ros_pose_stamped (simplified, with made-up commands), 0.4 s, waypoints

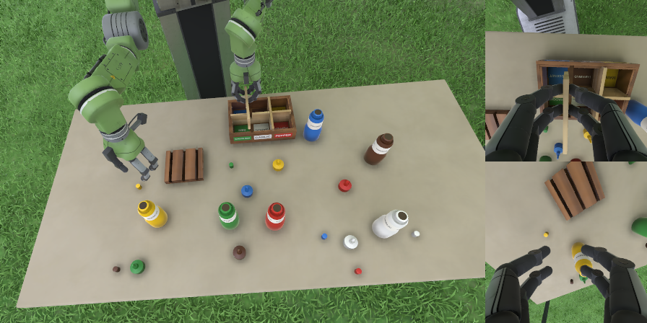R 510 -306 949, 7 -8 -99, 68 73 -1, 46, tips 18 -31 146, 18 31 147, -18 31 147, -18 -31 146. L 323 70 892, 0 -1 -100, 25 97 -1, 1, tips 19 8 146, 18 -9 146, -18 -9 146, -18 8 146. Base. Camera 929 -104 1595, -46 10 -88, 31 95 -5
right_pose: {position: {x: 0.5103, y: -0.3061, z: 0.9485}, orientation: {x: 0.368, y: 0.928, z: -0.026, w: 0.049}}
right_gripper: {position: 0.0465}
right_thumb: {thumb_x: 0.0185, thumb_y: -0.0313, thumb_z: 0.1461}
right_index: {index_x: 0.0184, index_y: 0.0311, index_z: 0.1465}
right_middle: {middle_x: -0.0184, middle_y: 0.0312, middle_z: 0.1467}
right_ring: {ring_x: -0.0184, ring_y: -0.0310, ring_z: 0.1464}
left_pose: {position: {x: 0.3228, y: 0.0698, z: 0.8916}, orientation: {x: -0.127, y: -0.992, z: 0.004, w: 0.000}}
left_gripper: {position: 0.0012}
left_thumb: {thumb_x: 0.0186, thumb_y: 0.0080, thumb_z: 0.1457}
left_index: {index_x: 0.0184, index_y: -0.0093, index_z: 0.1460}
left_middle: {middle_x: -0.0184, middle_y: -0.0089, middle_z: 0.1458}
left_ring: {ring_x: -0.0184, ring_y: 0.0084, ring_z: 0.1459}
base: {forward: 0.0000, left: 0.0000, turn_left: 0.000}

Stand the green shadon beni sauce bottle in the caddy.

right_pose: {position: {x: 0.5626, y: -0.2456, z: 0.9415}, orientation: {x: 0.216, y: 0.974, z: -0.016, w: 0.072}}
right_gripper: {position: 0.0463}
right_thumb: {thumb_x: 0.0185, thumb_y: -0.0308, thumb_z: 0.1460}
right_index: {index_x: 0.0184, index_y: 0.0312, index_z: 0.1464}
right_middle: {middle_x: -0.0184, middle_y: 0.0312, middle_z: 0.1466}
right_ring: {ring_x: -0.0184, ring_y: -0.0311, ring_z: 0.1463}
left_pose: {position: {x: 0.3206, y: 0.0818, z: 0.8862}, orientation: {x: -0.126, y: -0.992, z: 0.001, w: 0.002}}
left_gripper: {position: 0.0000}
left_thumb: {thumb_x: 0.0186, thumb_y: -0.0180, thumb_z: 0.1296}
left_index: {index_x: 0.0184, index_y: 0.0276, index_z: 0.1201}
left_middle: {middle_x: -0.0184, middle_y: 0.0275, middle_z: 0.1214}
left_ring: {ring_x: -0.0184, ring_y: -0.0270, ring_z: 0.1215}
base: {forward: -0.0005, left: 0.0003, turn_left: 0.000}
